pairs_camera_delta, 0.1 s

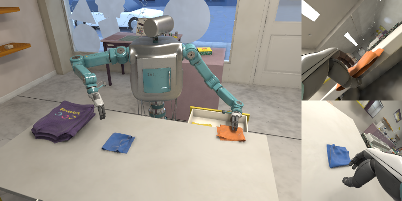R -293 86 1289, 4 88 48, 44 42 -80, 40, tips 15 19 124, 22 74 125, 4 74 125. L 507 180 1328, -22 92 -32, 24 37 90, 50, tips 15 -15 124, 21 -79 126, 4 -79 125. Base. Camera 1618, -4 -88 -48

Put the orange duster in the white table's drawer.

R: position x=+0 y=+0 z=+0 grip=+1 thumb thumb_x=+0 thumb_y=+0 thumb_z=+0 index index_x=+0 index_y=+0 index_z=+0 middle middle_x=+0 middle_y=-1 middle_z=+0 | L: position x=+1 y=-2 z=+1 grip=-6 thumb thumb_x=+0 thumb_y=-3 thumb_z=+0 index index_x=+0 index_y=+4 index_z=+0 middle middle_x=+0 middle_y=+4 middle_z=+0 | base forward=+0 left=+0 turn_left=+0.0
